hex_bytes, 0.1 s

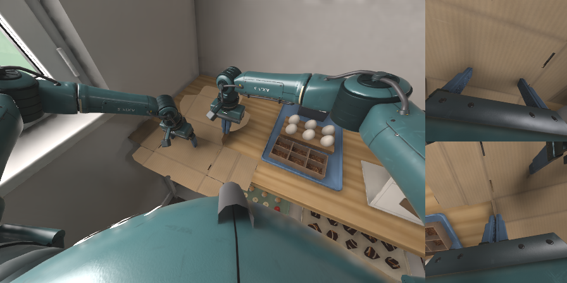R 52 437 428, 2 100 2, -90 1 44, 3. L -123 499 428, 9 97 21, -91 0 42, 100. Base. Head 6 50. Camera 1355, 0 76 64, 100 0 0

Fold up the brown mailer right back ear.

87480280E800800800F58800800800800800800174800800800800800
